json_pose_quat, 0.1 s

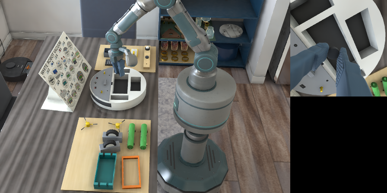R 480 -65 881, -15 12 -98, -72 67 19, 22. Base. Camera 337 1475 2103, 0 -74 -67, -100 -2 2
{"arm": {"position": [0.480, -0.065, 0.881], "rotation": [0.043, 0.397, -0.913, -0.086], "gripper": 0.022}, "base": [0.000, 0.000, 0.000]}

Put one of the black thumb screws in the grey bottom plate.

{"arm": {"position": [0.516, -0.011, 0.883], "rotation": [0.051, 0.486, -0.868, -0.085], "gripper": 0.012}}
